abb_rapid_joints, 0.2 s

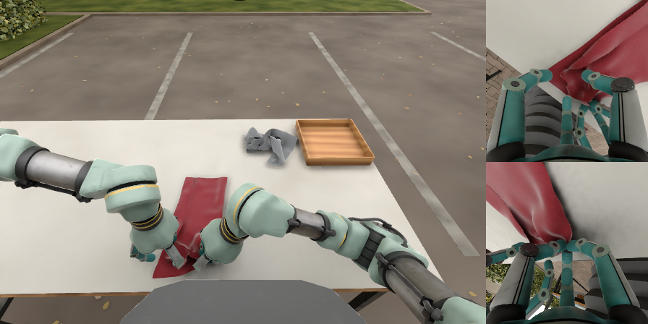R joints 46 13 -68 122 89 -108 -79, 331 94 846, 0 47 -88, -91 -37 -20, 2, tips 0 -10 144, 6 4 143, -8 5 144. L joints 95 43 -116 136 -129 85 60, 336 182 867, 0 0 -100, 98 -18 0, 54, tips 0 35 147, 30 -17 147, -30 -18 146. Torso joints 361. Base. Head 0 45. Camera 107 1 1398, 71 0 -71, 0 -100 0
T_ROB_R: MoveAbsJ [46.2,13.3,-68.0,122.1,89.1,-108.5,-78.8], vmax, fine, tool0;
T_ROB_R: g_MoveTo 2.0;
T_ROB_R: Set_thumb [0.0,-9.6,143.6];
T_ROB_R: Set_index [6.5,3.8,143.2];
T_ROB_R: Set_middle [-8.4,5.2,144.3];
T_ROB_L: MoveAbsJ [95.3,42.6,-116.1,136.4,-128.8,85.4,60.2], vmax, fine, tool0;
T_ROB_L: g_MoveTo 53.6;
T_ROB_L: Set_thumb [0.0,34.7,146.7];
T_ROB_L: Set_index [30.0,-17.5,146.8];
T_ROB_L: Set_middle [-30.1,-17.6,146.4];
Set_torso [361.4];
Set_base [0.0,0.0,0.0];
Set_head [0.1,44.9];

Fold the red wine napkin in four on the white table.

T_ROB_R: g_MoveTo 0.0;
T_ROB_R: Set_thumb [0.0,-1.4,139.4];
T_ROB_R: Set_index [-4.3,-2.0,136.8];
T_ROB_R: Set_middle [4.4,-2.5,136.0];
T_ROB_L: MoveAbsJ [94.1,43.6,-114.0,136.5,-129.2,87.2,68.1], vmax, fine, tool0;
T_ROB_L: g_MoveTo 54.0;
T_ROB_L: Set_thumb [0.0,34.8,146.7];
T_ROB_L: Set_index [30.0,-17.3,146.7];
T_ROB_L: Set_middle [-29.6,-17.2,146.3];
Set_base [0.0,-0.1,0.0];
Set_head [0.2,44.9];
